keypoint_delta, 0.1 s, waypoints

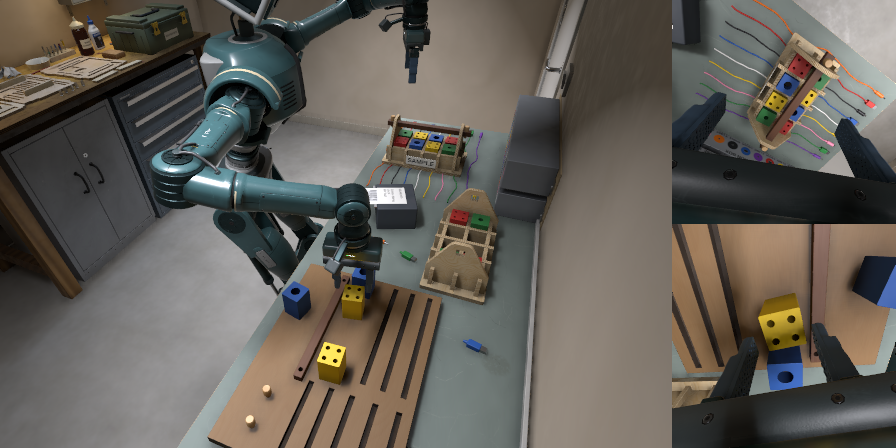R 14 646 568, 0 100 0, -98 0 20, 55. L 204 436 1201, 0 100 0, 5 0 100, 110. Base. Camera 1599, -2 65 76, 100 3 0

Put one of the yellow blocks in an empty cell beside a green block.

R500521499 L500500500 B500500500
